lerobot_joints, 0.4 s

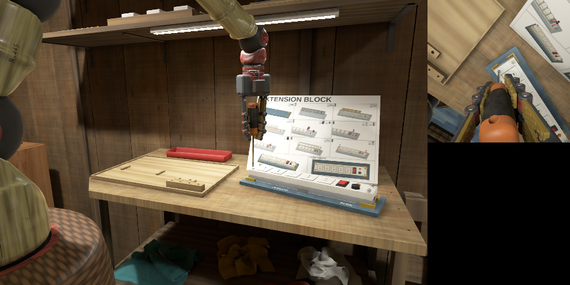R joints 4 23 23 72 0 61 116, 697 -50 963, 0 0 -100, 86 -51 1, 27. Torso joints 140. Base. Camera -48 -530 1130, 74 64 -21, 65 -76 -2
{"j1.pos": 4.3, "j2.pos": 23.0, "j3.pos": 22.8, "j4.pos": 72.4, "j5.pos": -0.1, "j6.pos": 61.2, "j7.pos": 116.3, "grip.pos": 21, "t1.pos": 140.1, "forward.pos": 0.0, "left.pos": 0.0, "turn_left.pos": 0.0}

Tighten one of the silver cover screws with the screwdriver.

{"j1.pos": 4.5, "j2.pos": 23.3, "j3.pos": 22.7, "j4.pos": 72.1, "j5.pos": 0.1, "j6.pos": 61.5, "j7.pos": 71.9, "grip.pos": 0, "t1.pos": 140.1, "forward.pos": 0.0, "left.pos": 0.0, "turn_left.pos": 0.0}
